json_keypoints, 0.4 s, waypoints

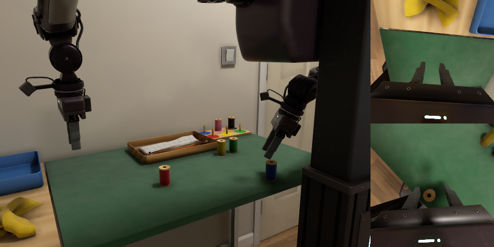R 170 -28 868, 25 35 -90, 81 -59 -1, 58. L 272 507 953, 10 0 -100, 99 6 10, 32. Base. Camera -472 554 1164, 88 -42 -24, -44 -90 -2
{"right": {"points": [139.7, -70.0, 976.0, 138.2, -4.8, 868.0, 200.9, -50.4, 867.5]}, "left": {"points": [259.9, 506.0, 1072.8, 297.7, 508.0, 956.0, 246.1, 505.0, 950.8]}, "base": [0.0, 0.0, 0.000]}

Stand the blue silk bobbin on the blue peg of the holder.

{"right": {"points": [128.6, -66.4, 920.1, 127.1, -1.1, 812.2, 189.9, -46.6, 811.7]}, "left": {"points": [260.2, 506.1, 1072.8, 298.0, 508.1, 956.0, 246.4, 505.1, 950.9]}, "base": [0.2, 0.6, 0.001]}
